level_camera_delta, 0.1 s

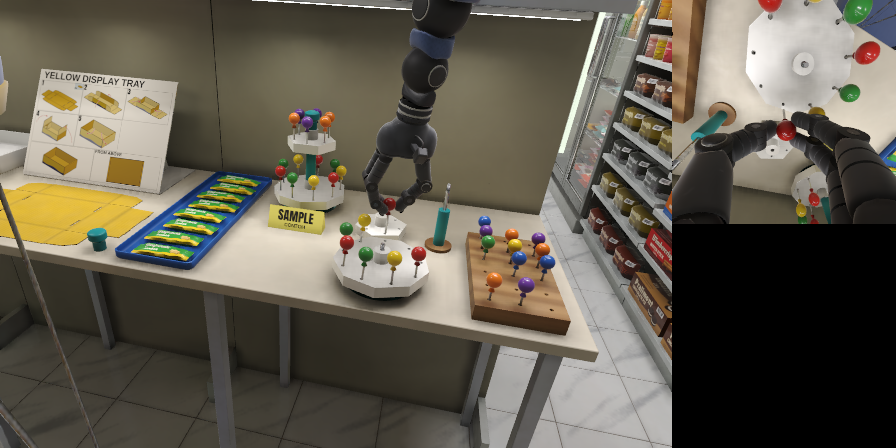R 130 366 804, -9 99 12, -99 -8 -12, 15, tips 0 -20 176, 15 18 177, -15 18 178. Base. Camera 464, 2 46 89, 100 -5 0

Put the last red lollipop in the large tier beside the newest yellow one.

R500502499500500500485t500511496i500492497m500490497 B500500500
